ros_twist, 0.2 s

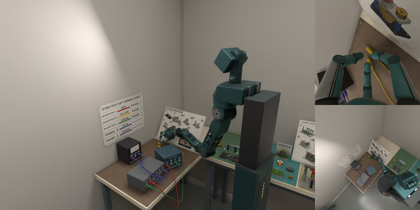R 663 -43 47, 66 28 -70, -72 -4 -70, 23, tips 0 -20 152, 17 10 153, -17 10 152. Base. Camera -456 961 867, 72 -62 -31, -67 -75 -4

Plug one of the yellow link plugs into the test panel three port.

twist: {linear: {x: 0.076, y: 0.012, z: -0.029}, angular: {x: 0.00, y: 0.00, z: 0.00}}
gripper: {position: 0.024}
thumb: {thumb_x: 0.000, thumb_y: 0.000, thumb_z: 0.000}
index: {index_x: 0.000, index_y: 0.000, index_z: 0.000}
middle: {middle_x: 0.000, middle_y: 0.000, middle_z: 0.000}
cmd_vel: {linear: {x: 0.000, y: 0.000}, angular: {z: 0.00}}
